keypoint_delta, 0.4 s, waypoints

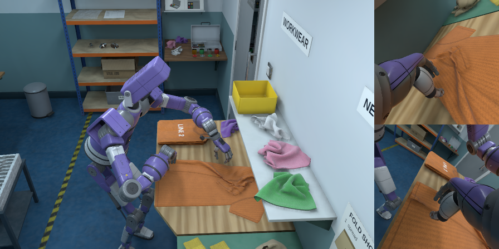R -97 1277 1470, 1 100 8, 14 -8 99, 32, tips 15 24 124, 21 71 125, 4 70 125, -13 71 122. L 214 1268 1508, 0 100 1, -83 -1 55, 42, tips 15 -19 124, 21 -75 125, 4 -76 125, -13 -76 122. Base. Camera 2141, 0 56 83, 100 -1 0

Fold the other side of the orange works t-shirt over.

R468526558507497485491504486t500501500i500500500m500500500r500500500 L544534351506501512497500487t500500500i500500500m500500500r500500500 B500500500
